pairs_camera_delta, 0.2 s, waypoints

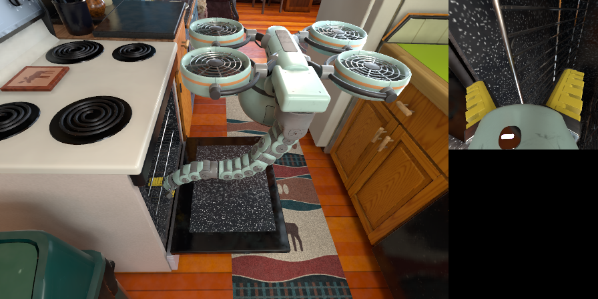R -312 192 1097, -77 45 46, -64 -52 -57, 87. Camera 1365, 3 -69 -73

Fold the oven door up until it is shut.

position x=+43 y=+2 z=+4 rotation rx=+0.1 ry=-0.8 rz=+0.8
